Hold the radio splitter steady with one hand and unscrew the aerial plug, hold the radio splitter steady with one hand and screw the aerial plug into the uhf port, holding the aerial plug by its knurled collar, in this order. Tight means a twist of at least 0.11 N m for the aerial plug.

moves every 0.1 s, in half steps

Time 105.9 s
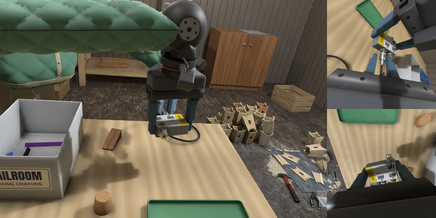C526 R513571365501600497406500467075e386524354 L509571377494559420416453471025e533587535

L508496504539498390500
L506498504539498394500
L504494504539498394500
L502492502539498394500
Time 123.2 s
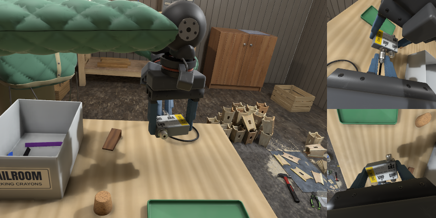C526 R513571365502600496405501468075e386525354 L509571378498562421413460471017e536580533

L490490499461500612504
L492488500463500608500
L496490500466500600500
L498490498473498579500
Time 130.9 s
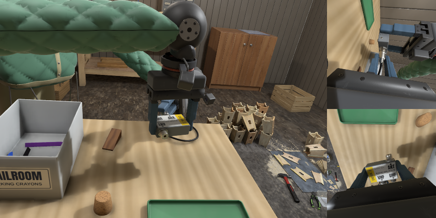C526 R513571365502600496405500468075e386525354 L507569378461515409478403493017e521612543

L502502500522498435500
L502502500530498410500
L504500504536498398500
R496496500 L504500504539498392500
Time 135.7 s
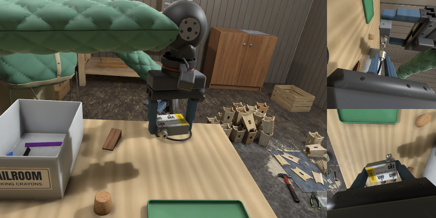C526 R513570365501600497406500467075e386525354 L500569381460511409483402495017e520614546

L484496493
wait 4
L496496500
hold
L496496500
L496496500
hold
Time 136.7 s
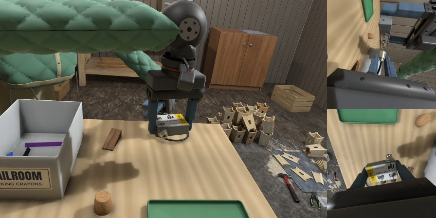C526 R513570365501600497406500467075e386525354 L498569380460511409483402495017e520615544

hold
L498496500
L498496496
L500496492
L500496492
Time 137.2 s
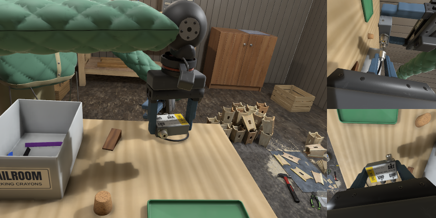C526 R513570365501600497406500467075e386525354 L498568379460511409483401495017e520614543

L500496492
L501496490
L501496490
L501498490
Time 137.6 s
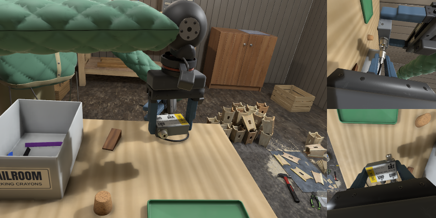C526 R513570365501600497406500467075e386525354 L499568377460511409483402495017e520614541

L501496490
L501496490
L503496490
L500496492
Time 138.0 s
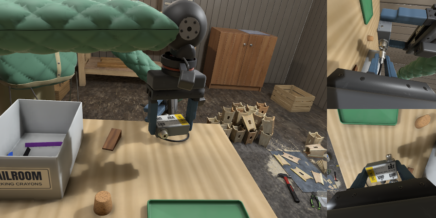C526 R513570364501600496406500467075e386524354 L500568375460512409483402495017e520614540

R498496502500500500500 L498496502500500500500
hold
R496496500
hold
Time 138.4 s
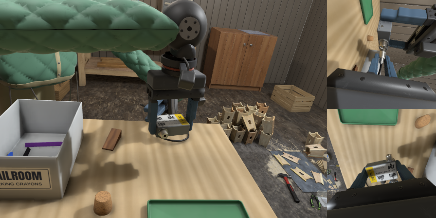C526 R513570364501600496406500467075e386524354 L500568375460512409484402495017e520614540

hold
hold
L498496502500498496500
L500498502503498482500
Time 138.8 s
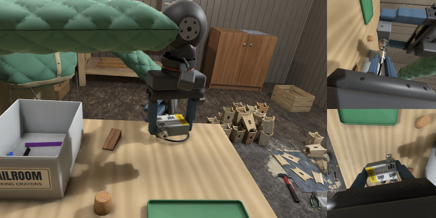C526 R513570364501600496406500467075e386524354 L500569375461513409481402494017e520613540

L500498500510498465500
L500500500522498435500
L502502502530500410500
L504502502535500394500
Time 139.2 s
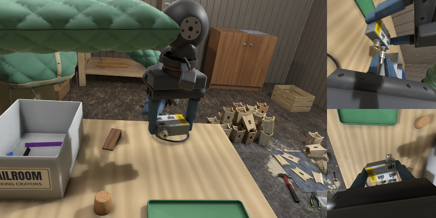C526 R513570364500600496406499466075e386524354 L500570375478547415434428477017e530596537

L506502502537500392500
L506498502537500390500
L506496502537502392500
L508494502537502394500e501404424
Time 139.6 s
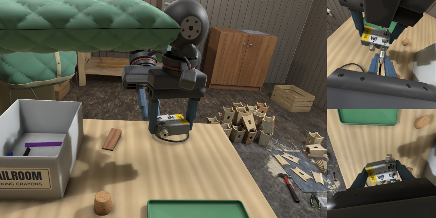C526 R513570364500600496406499466075e387524354 L502571376529567432406507467017e537568525

L508492500539500392500
L506492500537500394500
L504490500534500400500
L504490502529500424500
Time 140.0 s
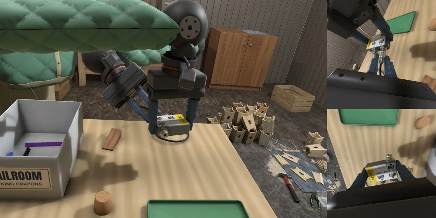C526 R513570364501600496406500466075e386524354 L504570376574542448440577477017e535548510

L502492500519502453510
L502496500504502492508
L500498500490500529500
R500496504 L494504502478502565500
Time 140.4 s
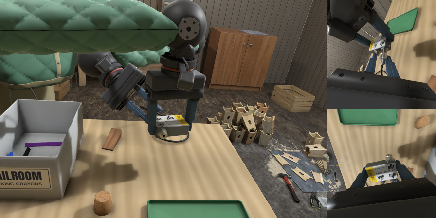C526 R513570364501600496406500467075e386524354 L504569376573544448438575477025e534545508

L492504502468502592500
L492504502463502606500
L490502499461502610500
L488500499459502612500
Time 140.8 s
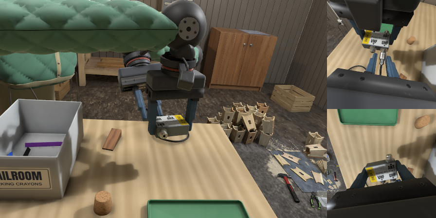C526 R513570364501600496406500467075e386525354 L502570375526568431406503467025e537563522

L488498499459502612500e484630569
L490496499461502610500e470634558
R496496500 L490494499461502610500
L492492500461502610500
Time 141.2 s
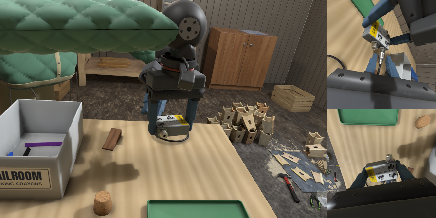C526 R513570364501600496406500467075e386524354 L501570375476546414436426478025e532589536

L492492500462500604500
L496492500469500580500
R498494500 L498496500481500551485
L496496500495500510500
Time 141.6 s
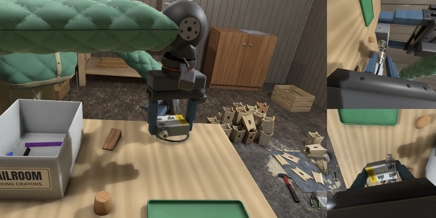C526 R513570364501600496406500466075e386524354 L501569375461515409480402493018e522611541

L496500500508500472500
L496498500520500437500
R498496502 L500502502530500410500
L502502502536500396500
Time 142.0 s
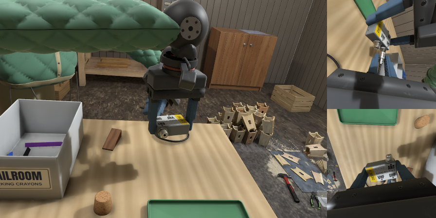C526 R513570364500600496406499466075e386524354 L501570375478547415433429477017e530595538

L504502502537500394504
L504500502537500392500e522390433
L506498502537500392500
R496498500 L506496502537500392500
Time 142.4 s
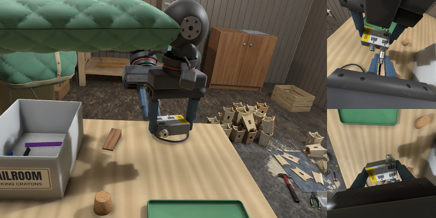C526 R513570364501600496406499467075e387524354 L503571376529567432406507467017e537569526

L506494502539500392500
L506492502539500394500
L506490502536500400500
R496500502 L506490502529500424500
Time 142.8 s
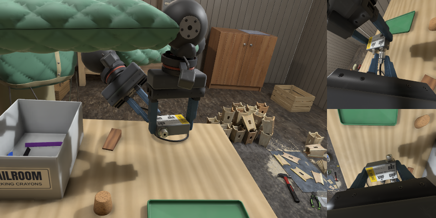C526 R513570364501600496405500467075e386524354 L504570376574542448440577478017e535547510

L504492502519500451500
L504494502510500475500
L502496502
R498500502
hold
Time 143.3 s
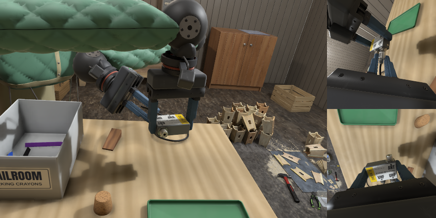C526 R513570364501600497405500468075e386524354 L504569376580533450453587483017e533541505

L502498502498500504510
L500498502495500518508
R496500502 L500500500488500535500
L496504500476502565500
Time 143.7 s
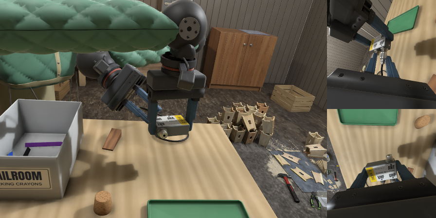C526 R513570364501600496406500467075e386524354 L504569376575541449443579479026e534544508

L494504500466502590500
L492504500464502604500
L490502499461502610500e504614570
L488498499461502612500e496624572
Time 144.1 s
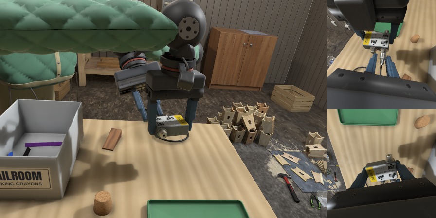C526 R513570364501600496406500466075e386524354 L503570376534567434407515467025e537563522

L488496499459502614500
L490494497459502614500
L490494497459502610500
L492492500459502610500
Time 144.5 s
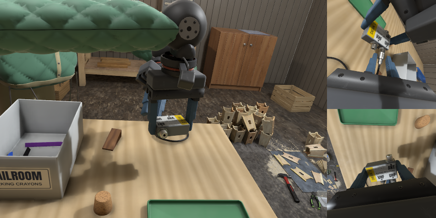C526 R513570364501600496406500467075e386524354 L501570375481551416430433476025e533589536

L492490500464502602500e432640524
L496492500471500580500e435616508
L498494500481498549485
L498494500495500510500
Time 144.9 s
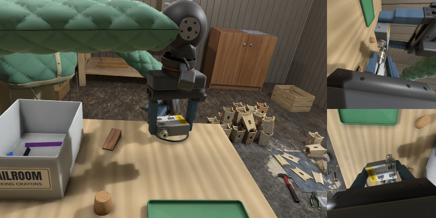C526 R513570364501600496406500466075e386525354 L501569375461515409479403493025e522611541

L498498500508500474500
L498498500520500437500
R498498502 L500502500530500410500
L502502502536500396500
